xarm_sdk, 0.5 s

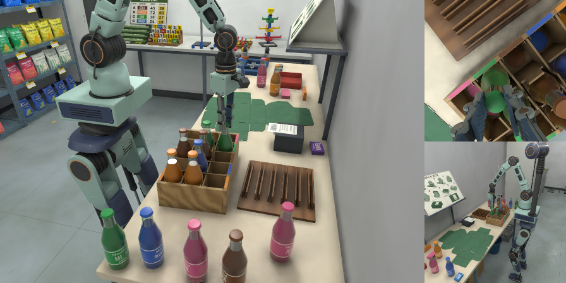R 430 23 185, 2 0 -100, -34 -94 0, 26. Base. Camera 617 -853 655, -22 83 -52, 97 26 0
arm.set_servo_cartesian([429.7, 23.1, 185.3, -179.7, -0.9, -20.0])
arm.set_gripper_position(157)
base.move(0.0, 0.0, 0.0)

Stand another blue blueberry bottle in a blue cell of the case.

arm.set_servo_cartesian([427.9, 22.8, 185.4, -180.1, -0.5, -20.0])
arm.set_gripper_position(288)
